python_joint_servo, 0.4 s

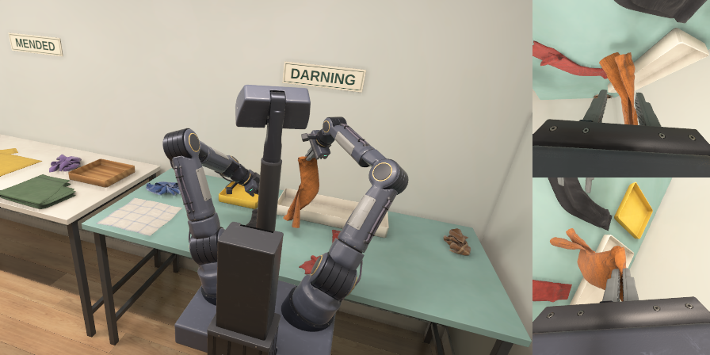R joints 1 27 47 70 -35 64 -89, 556 -20 395, 49 41 -77, 59 49 64, 5. L joints 7 7 7 115 40 35 76, 472 127 225, 46 -63 -63, 88 43 21, 44. Torso joints 456. Base. Camera -789 -181 861, 89 22 -40, 28 -96 8
right.servo_j([0.022, 0.470, 0.824, 1.219, -0.606, 1.122, -1.560])
right.gripper.move(0.005)
left.servo_j([0.126, 0.124, 0.114, 2.000, 0.690, 0.619, 1.325])
left.gripper.move(0.044)
torso.move(0.456)
base.move(0.000, 0.000, 0.000)

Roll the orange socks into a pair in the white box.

right.servo_j([0.021, 0.470, 0.825, 1.216, -0.606, 1.125, -1.561])
left.servo_j([0.396, 0.275, 0.514, 2.023, 1.157, 0.474, 1.664])
